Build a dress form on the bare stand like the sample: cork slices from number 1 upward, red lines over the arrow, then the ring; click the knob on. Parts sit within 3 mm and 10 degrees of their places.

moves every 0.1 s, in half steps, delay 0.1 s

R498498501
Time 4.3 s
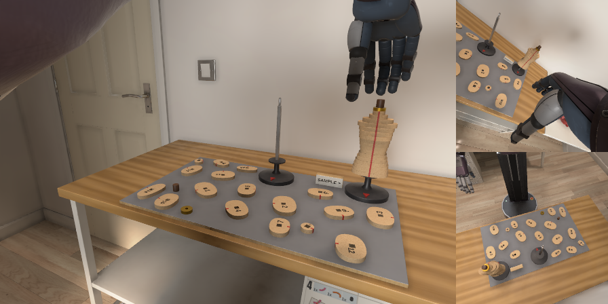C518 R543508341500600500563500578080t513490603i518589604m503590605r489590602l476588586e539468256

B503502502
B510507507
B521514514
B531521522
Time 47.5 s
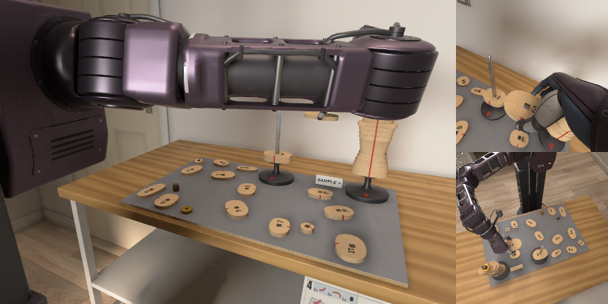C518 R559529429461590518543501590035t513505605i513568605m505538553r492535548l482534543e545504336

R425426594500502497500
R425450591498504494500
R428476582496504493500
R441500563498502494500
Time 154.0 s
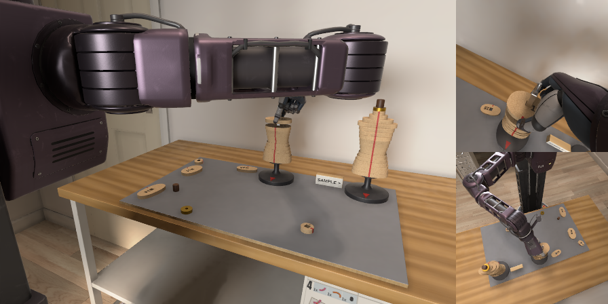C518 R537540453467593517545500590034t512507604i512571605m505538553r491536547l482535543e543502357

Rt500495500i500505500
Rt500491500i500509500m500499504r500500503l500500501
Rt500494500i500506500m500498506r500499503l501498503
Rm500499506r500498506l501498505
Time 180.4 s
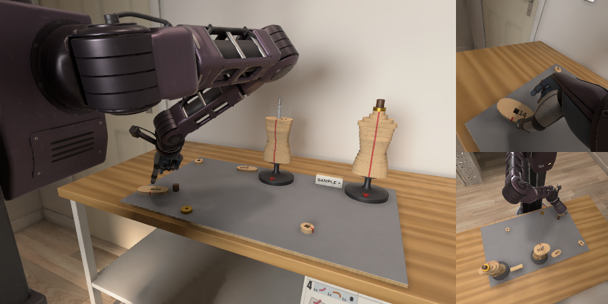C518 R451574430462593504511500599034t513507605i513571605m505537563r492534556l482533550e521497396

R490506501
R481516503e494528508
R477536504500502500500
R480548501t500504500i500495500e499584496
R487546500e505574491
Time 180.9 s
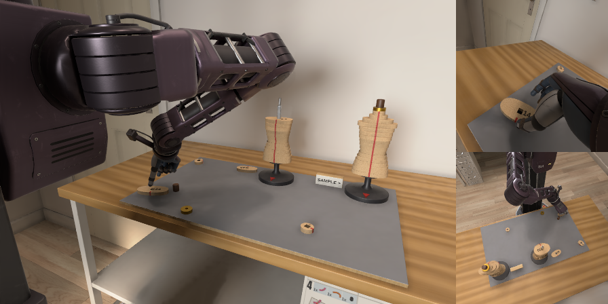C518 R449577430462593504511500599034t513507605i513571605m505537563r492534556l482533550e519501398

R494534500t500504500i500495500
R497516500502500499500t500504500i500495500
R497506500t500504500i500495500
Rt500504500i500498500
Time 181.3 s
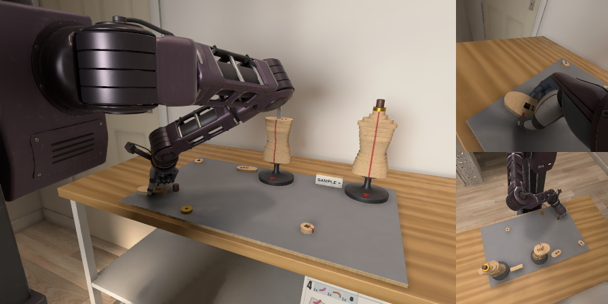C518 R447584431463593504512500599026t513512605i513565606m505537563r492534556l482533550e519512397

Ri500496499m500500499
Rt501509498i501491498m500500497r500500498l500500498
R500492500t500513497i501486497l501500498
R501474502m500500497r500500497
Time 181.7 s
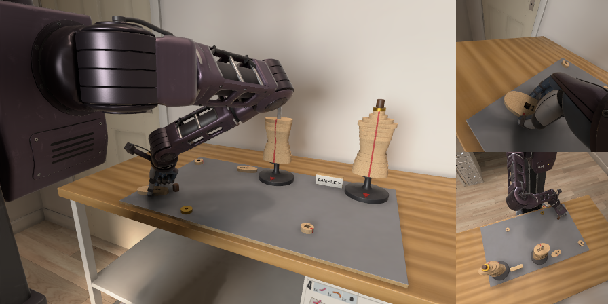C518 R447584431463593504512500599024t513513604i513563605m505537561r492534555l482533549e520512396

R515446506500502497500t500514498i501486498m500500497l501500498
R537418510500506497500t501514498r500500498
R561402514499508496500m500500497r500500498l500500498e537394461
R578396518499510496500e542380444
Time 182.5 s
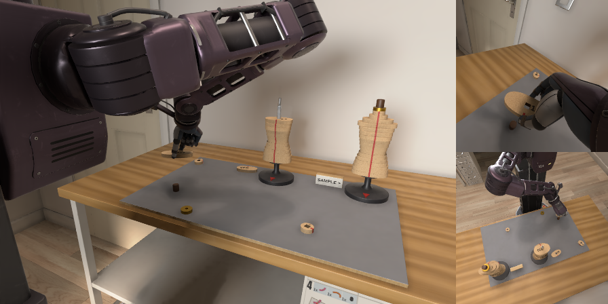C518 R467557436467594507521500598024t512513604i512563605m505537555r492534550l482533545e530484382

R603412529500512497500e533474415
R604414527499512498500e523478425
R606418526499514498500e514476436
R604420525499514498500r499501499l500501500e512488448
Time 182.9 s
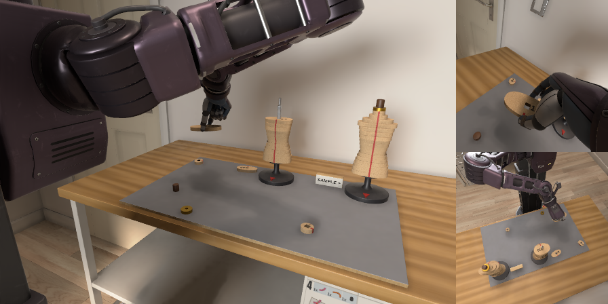C518 R488540441469595510529500596024t512513604i513563605m505538553r492535548l482534543e537478365

R606422526499514498500e512500458
R611424527500512500500e510504468
R615432528500512500500
R618444529501512502500
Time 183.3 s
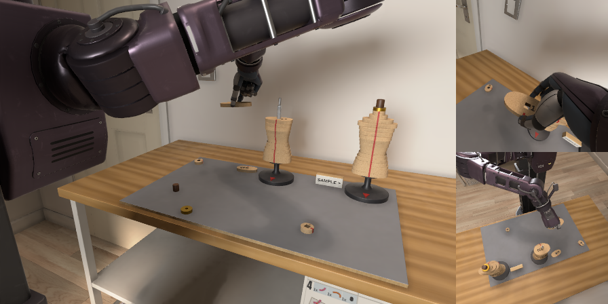C518 R509524446470595512538500593024t512513604i513563605m505538553r491536547l482535543e539476357

R613462528503510503500
R601486527504508505500
R578504521504506505500
R551514514503506503500
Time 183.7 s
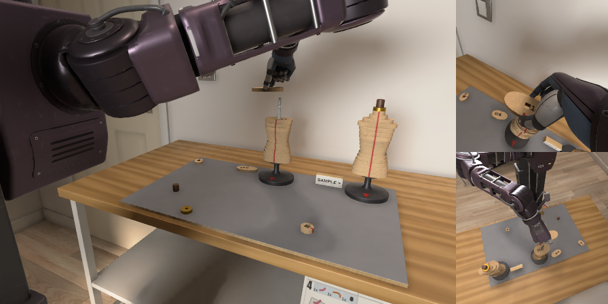C518 R531517451468594515544501590024t512513604i513563605m505538553r491536547l482535543e540478356

R525512508
hold
hold
hold
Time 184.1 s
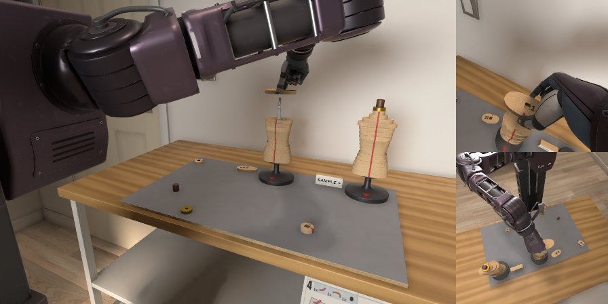C518 R538519454467593517546501589024t512513604i513563605m505538553r491536547l482535543e540481358

hold
R499500498
hold
R497504500
R497510500
R497518500
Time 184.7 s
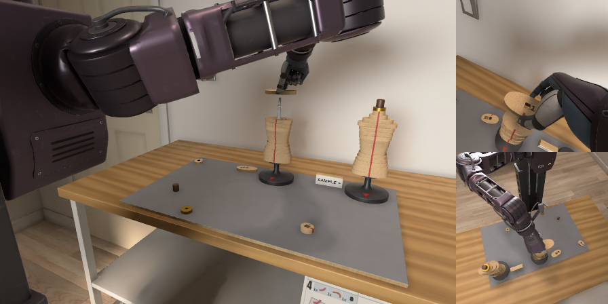C518 R538519454467593517546500589024t512513604i513563605m505538553r491536547l482535543e540481358

R497526500e502506499
R496530498e502506499
R496530498e502506499
R497528500
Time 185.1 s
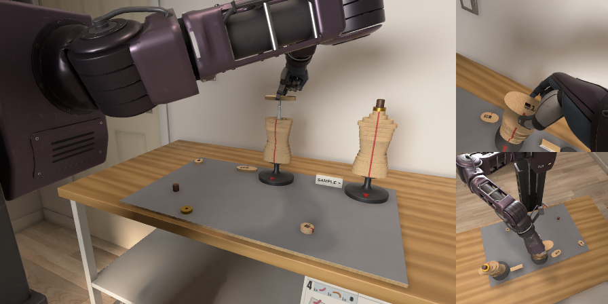C518 R538525454467593517546500589024t512513604i513563605m505538553r491536547l482535543e540482358

R497528500
R497534500
R497540497
R497542500t501507499i501493499
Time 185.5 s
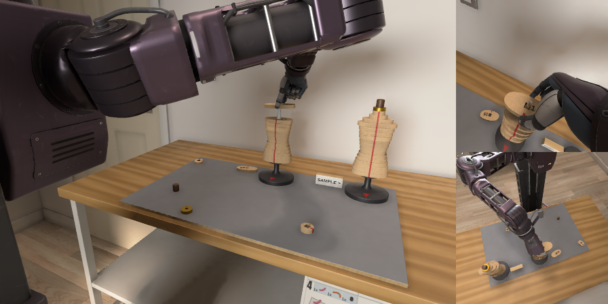C518 R538530454467593517546500589024t512513604i513562605m505538553r491536547l482535543e541484358

R497534500t501500500i500499500
R497520500t500498500i500502500
R496508498t500496500i500504500
Rt500492500i500510500m500499502r500500501l500500501
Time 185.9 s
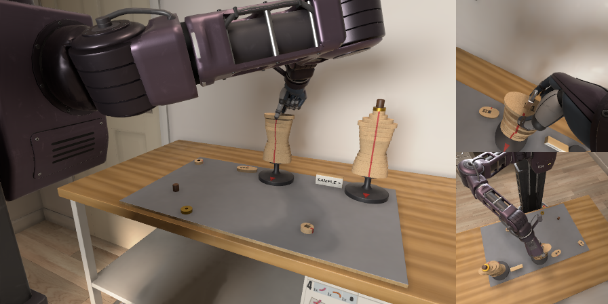C518 R538536454467593517546500589027t513511604i512564605m505538553r491536547l482535543e541487359

Rt500493500m500500505r500499504l500499503
Rt500497500m500500505r500499503
Ri500501500m500500505r500499505l501498504
Rm500499504r500499504
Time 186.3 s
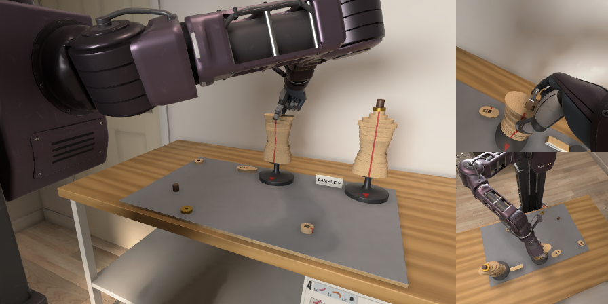C518 R538537454467593517546500589038t513505604i512573605m505537558r491535551l482534546e541487359

Rm500499504r500499504l500499503
R499496498r500500502
Rl500500501
hold
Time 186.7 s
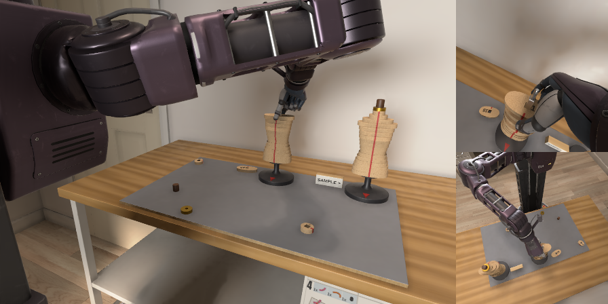C518 R538537454467593517546500589037t513505604i512573606m505536562r491534555l482532549e541487359

Rl501500501
hold
R499498498
R508488494
R515474490499500496500
R502446496494498484500
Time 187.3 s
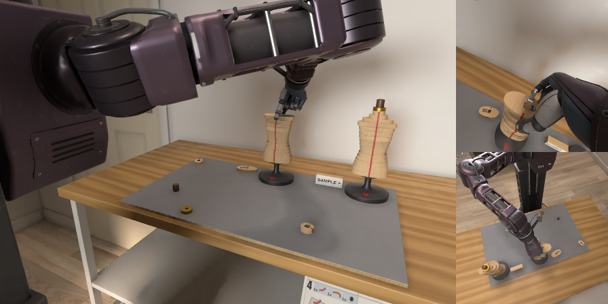C518 R539536453467593517546500589037t513505604i512573606m505536562r491534555l482532550e541487358

R475426508486494470500t500505500i500496500e480444522
R435444534479490460500e462432561
R409484556478488456500t500505500i500496500e447440592
R402536567481488459500t500504500i500497500e440464606
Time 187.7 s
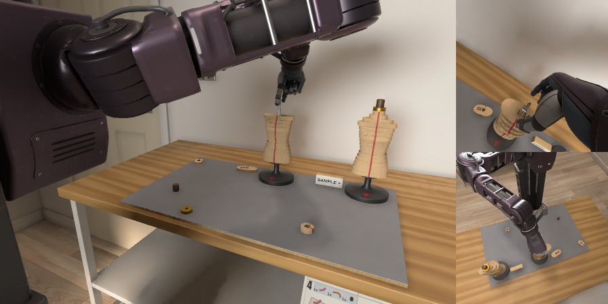C518 R534525456486599507542500591031t513509604i512570606m505536562r491534555l482532550e535476367

R412570566485488463500t500508499i501492499m500500498r500500498l500501498e446502603
R430600554488488471500t500502500i500497500m500501500r501500500l500501500e456536594
R447614542492490475500t500498500i500502500r500500501
R465624527496490483500m500500501r500500501l500500501
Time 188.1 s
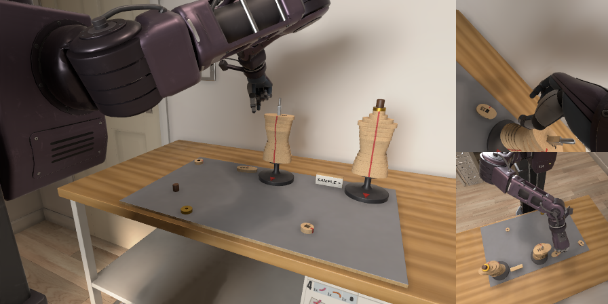C518 R520537466507600497536500593023t513515604i513564605m505536561r492534554l482533549e527477382

R479626515498488488500e489580543
R493618504499490493500e501582523
R500602497500492497500e503572513
R502574496502494499500e501546507
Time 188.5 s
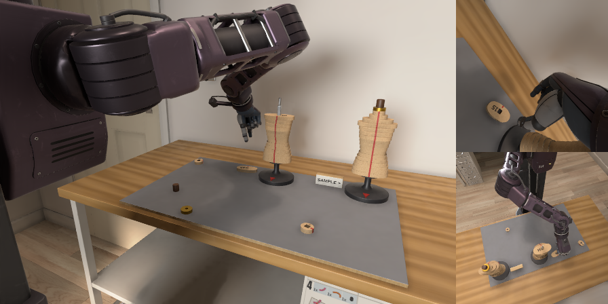C518 R516560470516599495529500596028t513511604i513568605m505537562r492534555l482533550e524490391

R499548496e501530502
R497520497
R497506497500500500500
hold
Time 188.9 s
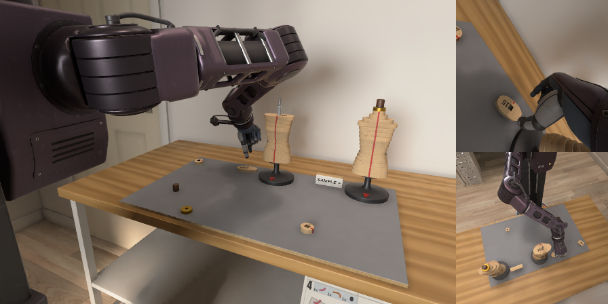C518 R516571470517598496526500596028t513511604i513568605m505537562r492534555l482533550e524497392

hold
R494510502
R491526505
R493548504
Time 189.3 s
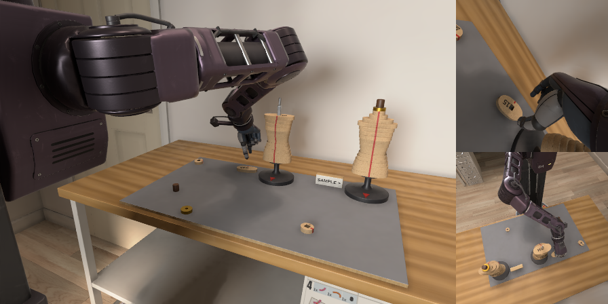C518 R516573470517599496526500596028t513511604i513568605m505537562r492534555l482533550e524498393

R494560500t500506500i500495500
R496554498
R496538498i500495500
R497518500t500504500i500495500
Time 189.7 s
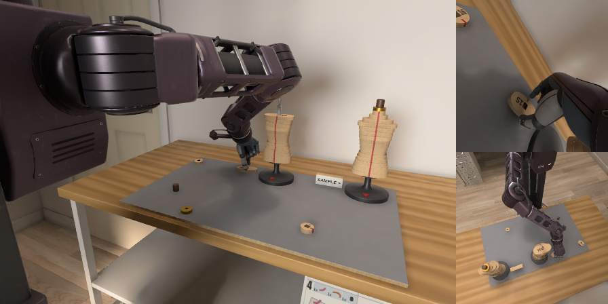C518 R515583471517599495527500596021t513516604i513563605m505537562r492534555l482533550e522506395

Rt500503500i500495500
Rt500499500i500499500
Rt500504499i500495499
Rt501510498i501490498m500500497r500500498l500500498
R496492498500496500500t501514497i502487497
R489482496500488500500m500500497r500500497l501500498e505478496
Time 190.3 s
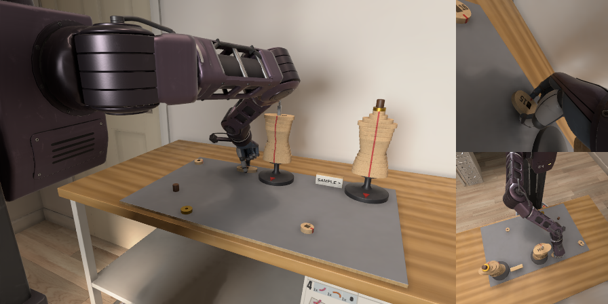C518 R515584471517599496526500596018t513517604i513561605m505537561r492534554l482533549e522506395

R481472490500472500500t501513498i502486497m500500497l501500498
R468470480500452503500r500500498e528474474
R466474471500436503500m500500497r500500498l500500498e537486461
R469478466500430503500t501514497i501487497r500500498l500500498e538492458
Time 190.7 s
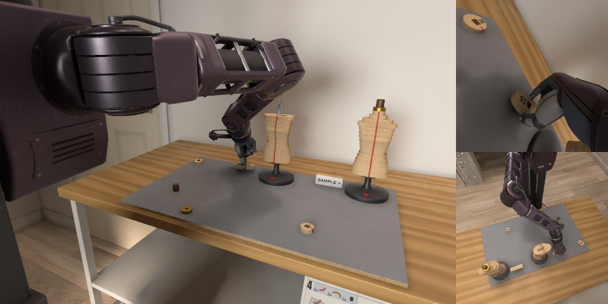C518 R512580469517599498510500599018t513518604i513560605m505537557r492534552l483533547e524502393

R475484464500434500500
R482488463500440500500m500500498r500500498l500500498e526492462
R489494465498448501500e521500469
R496496470498456501500
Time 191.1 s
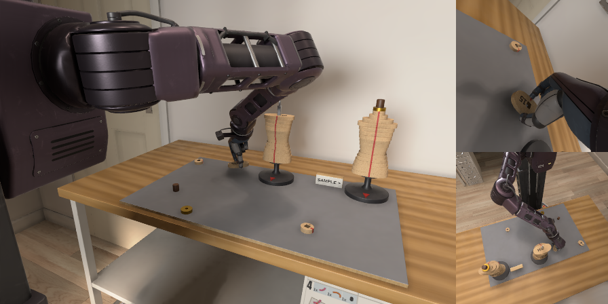C518 R507577462515599506463500593018t513518604i513560605m505537555r492534549l482533545e532501383

R500496472500462500500m500501498r500501499l500501499
R498500470500464500500
R500498466500462500500
R502498462500458500500
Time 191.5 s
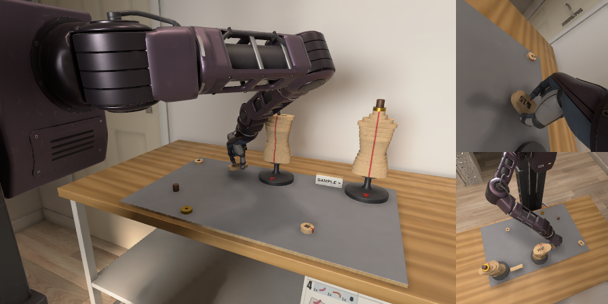C518 R507577457513599509443500582018t513518604i513560605m505537553r492534548l482534543e534501380

R505498456502452499500t502514497r499501499l500501499
R508502451502446499500
R509504445502440499500
R511506441502436499500
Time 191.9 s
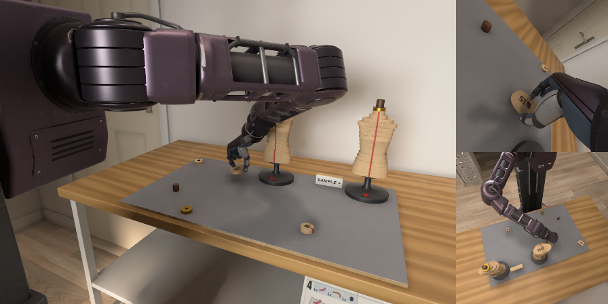C518 R509577450510599513421500562018t513518604i513560605m505538552r491535547l482535543e538507372

R513506437503430500500
R516508435503428500500e506518479
R517510436502424499500e502510490
R519510439502424499500e500502503
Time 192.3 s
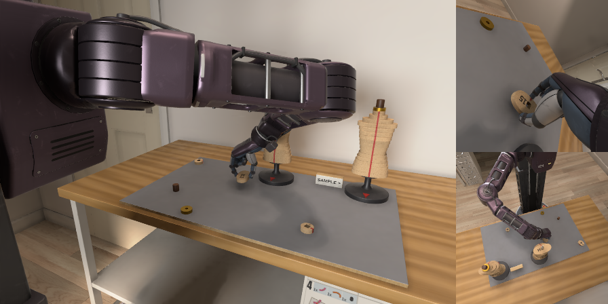C518 R511578438503598518402499522018t513518604i513560605m505538552r491535547l482535543e540512366

R520510444499422498500e495504512
R522510448499424498500e493502519
R521514456496430498500e489492527
R519516466496442498500e489482533
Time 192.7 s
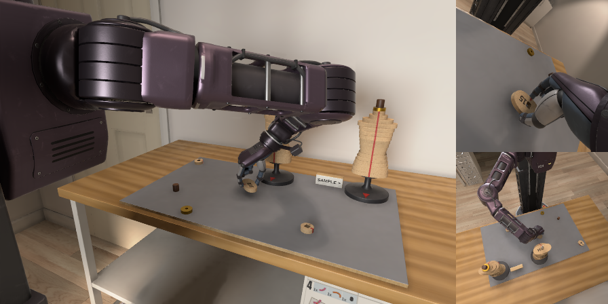C518 R515580427494598519404499472018t513518604i513560605m505538552r491535547l482535543e539513367

R515518477496458495500t500507499i500494499e489480533
R508516488497476497500t501500500i500499500e491490523
R503512495t500498500i500502500e495498512
Rt500496500i501504500
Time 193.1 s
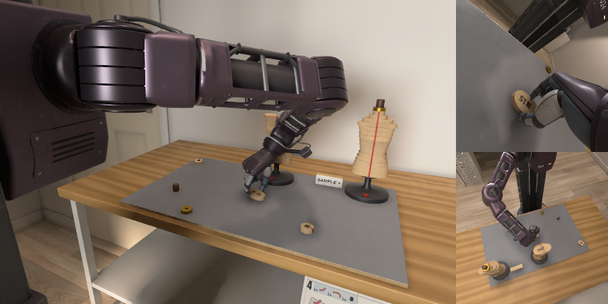C518 R518583422490598515416500445020t513517605i513561605m505538552r491535547l482535543e537510372

R499500498t499492500i500508500m500499502r500500501l500500501
Ri500507500m500499506r500499504l501497503
Rt500496500m500498506r500499503l500499503
R499496498t500499500m500500506r500499505l501498503
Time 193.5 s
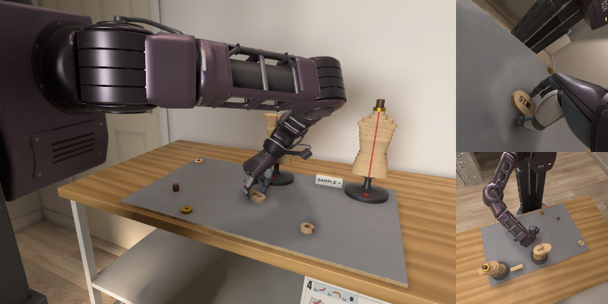C518 R518584422490598514417499444030t513510605i513568605m505537555r491535549l482534544e537511373

R499486498500506497500m500500504l500500504
R497472497500514497500m500501503r500500504
R494464492497536497500r500500502
R494462490496556498500r500500502l500500501
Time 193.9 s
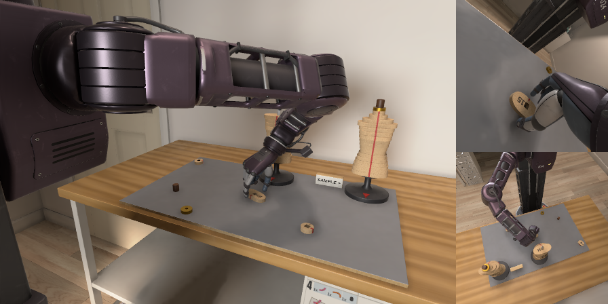C518 R518581421492599515414501449031t513509605i513569605m505536561r491534554l482533549e539508369

R494466487494570500500e524472435
R497472487493574501500l501500501
R495480488492576499500
R497484490490576501500
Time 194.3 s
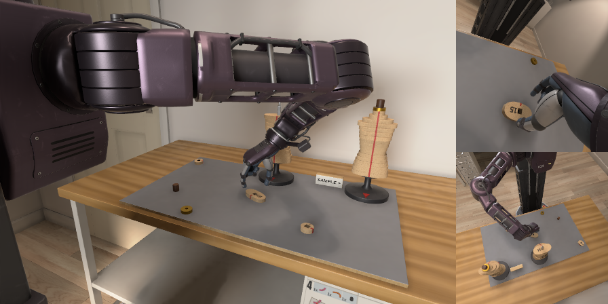C518 R518575419498599513401500486032t513509605i513569605m505537562r491534556l482533550e542504360

R498484491490576501500
R501484492490574503500t500501500i500499500
R499486493491572505500t500506500i500494500r500500499
R500488494490568506500t500501500i500499500
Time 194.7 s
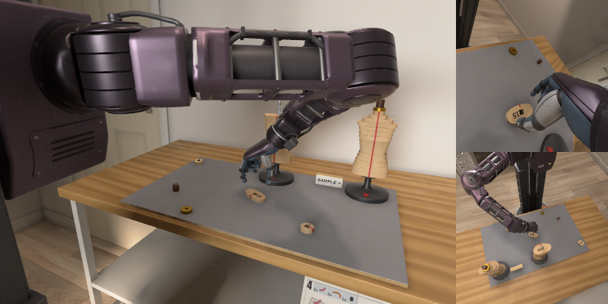C518 R518573418503600506407501536031t513509605i513569605m505537562r491534556l482533550e544502349

R502490496491566508500t500506500i500495500
R503490497491564508500t500499500i500502500
R503492497492562509500
R503492497495558509500
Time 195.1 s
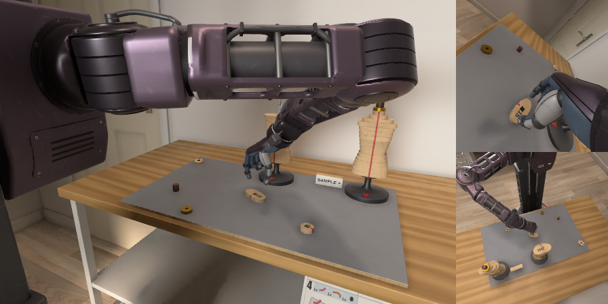C518 R519570416499600498435500576026t513513605i513566605m505537562r491534555l482533550e545500341

R504494499495556509500
R504494499495554509500e501508473
R504496499495554512500
R504496499496554511500
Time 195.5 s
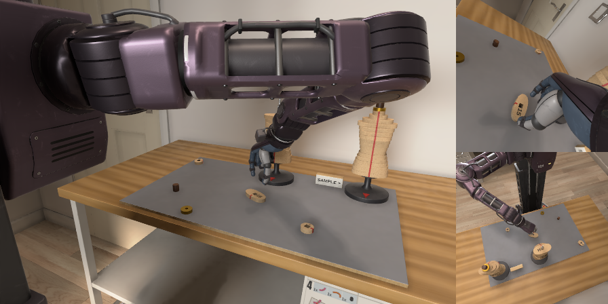C518 R519570416492600497462500593028t513511605i513568605m505537562r491534555l482533550e545500337

R504496499497552513500
R503498500499552511500
R504500499500552513500
R503500500502552512500
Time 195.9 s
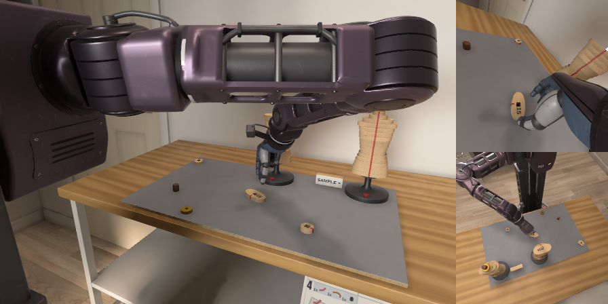C518 R521569416483598500500500600028t513511605i513568605m505537562r491534555l482533550e545502332

R503500500502554512500
R503502500502556512500
R502504499505558512500
R499504498506558510500
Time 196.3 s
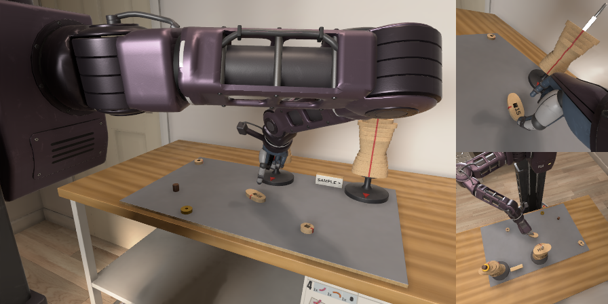C518 R521569416477597507531500595028t513511605i513568605m505537562r491534555l482533550e544503331

R497504500507560512500
R497508503509562511500
R497512503508560509500
R495514504508552506500
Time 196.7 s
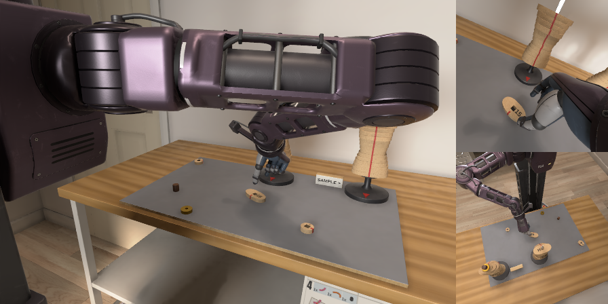C518 R521570416475595521565500576028t513511605i513568605m505537562r491534555l482533550e544506332

R493516504507536505500
R492516506504522502500
R493512504
hold
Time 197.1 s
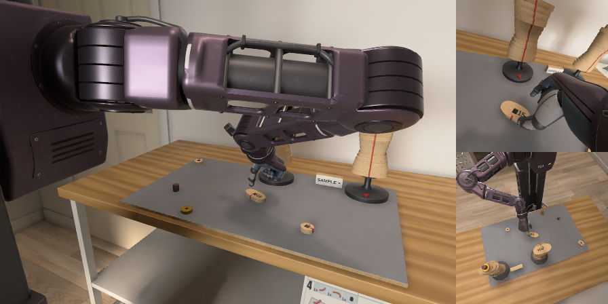C518 R521573417479593531583500556028t513511605i513568605m505537562r491534555l482533550e545509337

hold
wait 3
R500500500
hold
hold
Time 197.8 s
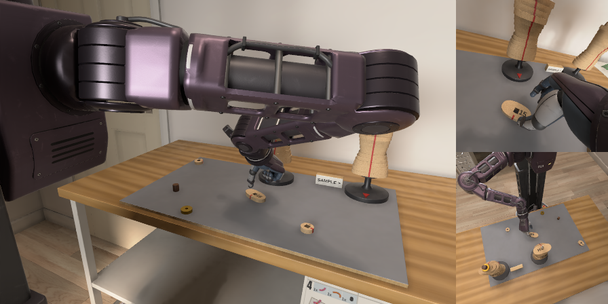C518 R521574418480593532583500555028t513511605i513568605m505537562r491534555l482533550e545510338

R498500501
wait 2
R495506507
R490516513
R489536517498502501500e498512535
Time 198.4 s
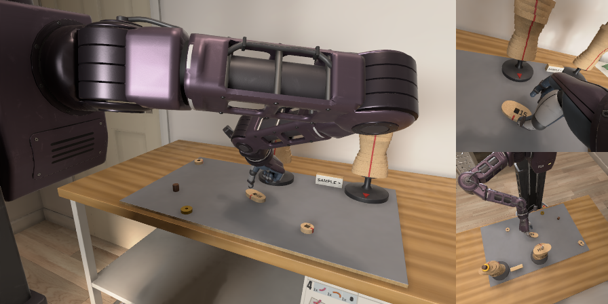C518 R520575419480593532584500555028t513511605i513568605m505537562r491534555l482533550e545510340

R489550517t500505500i500495500e495520541
R492546512e496518529
R494534505t500505500i500495500
R497516500t500505500i500495500
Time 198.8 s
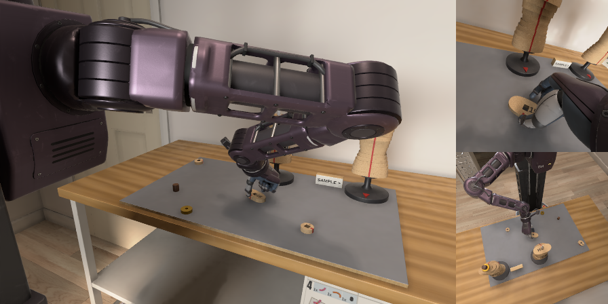C518 R519583421479593531584501554022t513515605i513564605m505537562r491534555l482533550e544513345

Rt500499500i500495500
Rt500501500i500498500
Rt500506499i500494499l500500499
Rt501513498i501491498m500500497r500500497l500500498
R498492501t501511498i501492498
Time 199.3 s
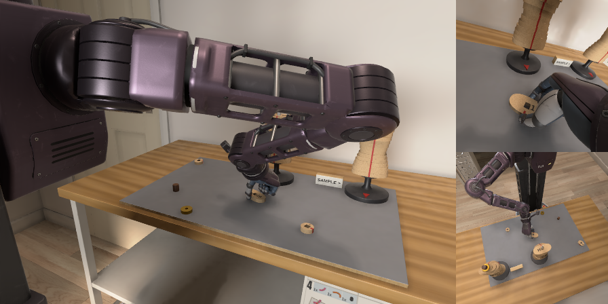C518 R519584421479593531584501554019t513517605i513561606m505537562r491534555l482533549e544514346

R498476501t500506499i500495499l501500498
R502448506502496499500t500505499m500500497r500500498l500500498
R507418515500492500500r500500498
R512392524499486498500m500500497l500500498
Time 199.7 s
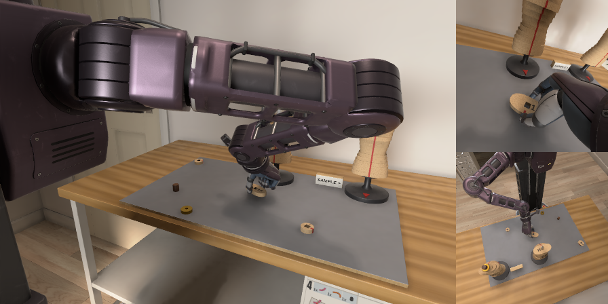C518 R519578422479593531583500555019t513517605i512561605m505537558r491534552l482533547e544512345

R514380532499484498500e506444482
R517376536499480498500
R519374539500480500500i501495499r500501499l500501499
R519374539500478500500
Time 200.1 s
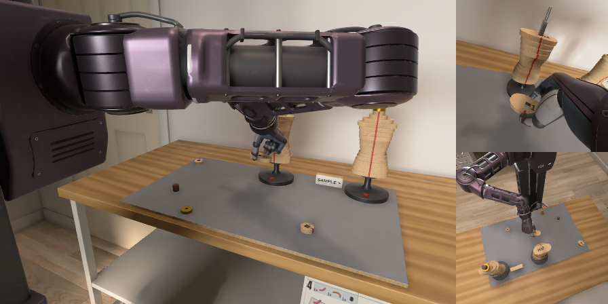C518 R522556428476593528577500564019t513517604i512561605m505537556r492534551l482533545e545503341

R519376539500478500500
R521378540500478500500
R522380544500476500500
R529392554501474502500e493458535
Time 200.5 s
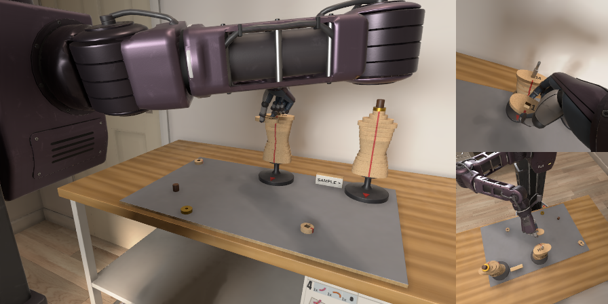C518 R527532435472593524567500575019t513517604i513561605m505537555r492535550l482534545e545495342

R537408566501472502500
R542440569500474500500
R541474567502476499500t500506499i501494499
R534504553502480499500t500507499i501493499r500501499
